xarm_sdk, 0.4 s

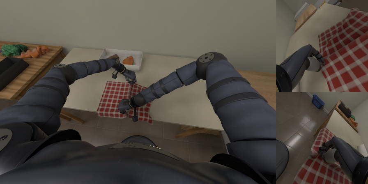R 329 131 839, 0 1 -100, -1 100 1, 0, tips 13 49 121, 25 52 124, 4 57 125, -12 51 122, -27 53 109. L 583 135 837, 0 1 -100, -2 100 1, 0, tips 14 -44 122, 16 -57 125, 4 -56 124, -13 -53 121, -28 -54 110. Base. Head 8 58. Camera 118 10 1463, 53 7 -85, 14 -99 0
right.set_servo_cartesian([329.0, 130.6, 839.1, 179.5, 0.3, -179.2])
right.set_gripper_position(0)
right.move_thumb(13.1, 49.1, 120.8)
right.move_index(24.5, 51.7, 124.2)
right.move_middle(3.8, 57.2, 125.3)
right.move_ring(-12.4, 51.2, 122.1)
right.move_little(-27.5, 53.0, 109.3)
left.set_servo_cartesian([583.0, 135.1, 837.3, 179.5, 0.0, -179.0])
left.set_gripper_position(0)
left.move_thumb(14.0, -43.8, 122.3)
left.move_index(16.3, -57.5, 124.5)
left.move_middle(4.3, -55.9, 124.0)
left.move_ring(-12.8, -52.9, 121.4)
left.move_little(-27.9, -54.0, 109.6)
base.move(0.0, 0.0, 0.0)
head.move(8.0, 58.0)

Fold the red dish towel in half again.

right.set_servo_cartesian([329.9, 130.8, 858.9, 178.9, 0.2, -179.2])
right.move_thumb(20.7, 76.3, 103.5)
right.move_index(19.6, 36.5, 116.1)
right.move_middle(4.5, 45.8, 120.3)
right.move_ring(-12.3, 50.6, 121.8)
left.set_servo_cartesian([584.0, 135.6, 857.4, 179.0, -0.1, -179.0])
left.move_thumb(20.5, -75.9, 103.6)
left.move_index(20.0, -37.5, 115.5)
left.move_middle(4.9, -48.1, 120.2)
left.move_ring(-12.7, -52.2, 121.1)
